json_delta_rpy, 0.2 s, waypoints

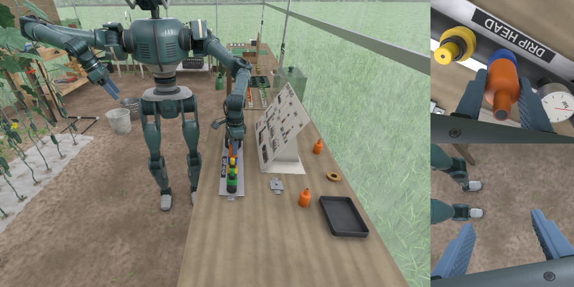R 381 -173 303, -6 43 -90, 99 16 1, 66. L 586 297 108, 0 -1 -100, -100 -5 0, 35. Base. Camera 1322 128 648, -82 10 -56, 13 99 -1

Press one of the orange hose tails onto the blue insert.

{"right": {"position": {"x": 0.2, "y": -0.2, "z": 0.2}, "rotation": {"roll": 0.0, "pitch": 0.0, "yaw": -0.1}}, "left": {"position": {"x": 0.0, "y": 0.0, "z": -12.0}, "grip": 0.22}, "base": {"forward": 0.1, "left": 0.0, "turn_left": 0.0}}
